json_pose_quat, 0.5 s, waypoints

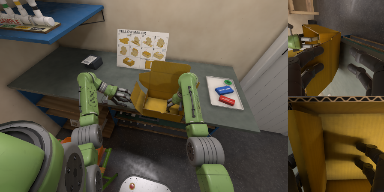R 568 -78 817, 0 2 -100, -3 100 2, 75, tips 18 -46 146, 18 46 147, -18 46 147, -18 -46 147. L 514 220 885, 9 -82 -57, -2 57 -82, 47, tips 19 32 147, 18 -31 147, -18 -32 147, -18 32 146. Base. Head 14 50. Camera 106 21 1460, 62 15 -77, 24 -97 0
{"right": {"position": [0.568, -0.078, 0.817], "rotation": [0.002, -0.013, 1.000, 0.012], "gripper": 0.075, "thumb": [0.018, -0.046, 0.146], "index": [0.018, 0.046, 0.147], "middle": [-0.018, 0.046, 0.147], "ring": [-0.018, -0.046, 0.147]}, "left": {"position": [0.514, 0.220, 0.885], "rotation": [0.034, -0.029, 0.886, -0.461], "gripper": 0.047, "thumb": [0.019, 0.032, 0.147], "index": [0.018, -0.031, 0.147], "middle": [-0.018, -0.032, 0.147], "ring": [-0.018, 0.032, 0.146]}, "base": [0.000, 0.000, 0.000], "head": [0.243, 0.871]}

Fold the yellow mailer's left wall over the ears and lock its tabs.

{"right": {"position": [0.566, -0.081, 0.809], "rotation": [-0.001, -0.013, 1.000, 0.000], "gripper": 0.060, "index": [0.018, 0.039, 0.148], "middle": [-0.018, 0.044, 0.147], "ring": [-0.018, -0.046, 0.146]}, "left": {"position": [0.556, 0.161, 0.902], "rotation": [0.005, -0.011, 0.886, -0.463], "gripper": 0.048, "index": [0.018, -0.033, 0.147]}, "head": [0.241, 0.870]}
